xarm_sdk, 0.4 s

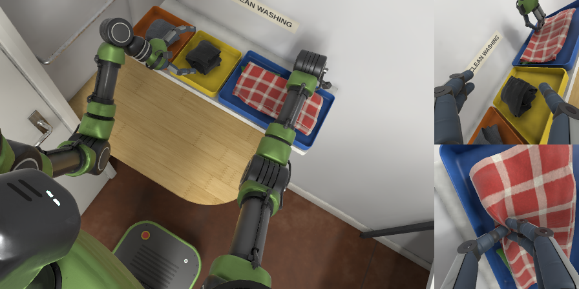R 811 -153 393, 5 -1 -100, -99 14 -5, 0, tips 0 -6 143, 12 6 145, -12 6 144. L 668 199 488, 80 -54 -28, -54 -44 -72, 111, tips 0 65 146, 12 -63 147, -12 -63 147. Base. Camera 126 -110 1284, 37 9 -93, 50 -86 11
right.set_servo_cartesian([810.9, -153.4, 393.5, -176.9, 0.1, -98.0])
right.set_gripper_position(0)
right.move_thumb(0.0, -6.3, 142.9)
right.move_index(11.5, 6.1, 144.8)
right.move_middle(-11.5, 5.8, 144.4)
left.set_servo_cartesian([668.5, 198.9, 487.7, -111.0, -39.9, -110.1])
left.set_gripper_position(749)
left.move_thumb(0.0, 64.9, 145.9)
left.move_index(11.5, -63.3, 146.9)
left.move_middle(-11.5, -63.2, 147.4)
base.move(0.0, 0.0, 0.0)

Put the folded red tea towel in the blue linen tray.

right.set_servo_cartesian([809.6, -153.9, 385.4, -177.0, 0.1, -98.0])
right.move_thumb(0.0, 3.4, 138.2)
right.move_index(11.5, -1.1, 141.5)
right.move_middle(-11.5, -1.0, 141.5)
left.set_servo_cartesian([668.4, 198.9, 487.8, -111.1, -39.9, -110.0])
left.move_thumb(0.0, 64.4, 145.9)
left.move_index(11.5, -63.4, 146.8)
left.move_middle(-11.5, -63.5, 147.3)
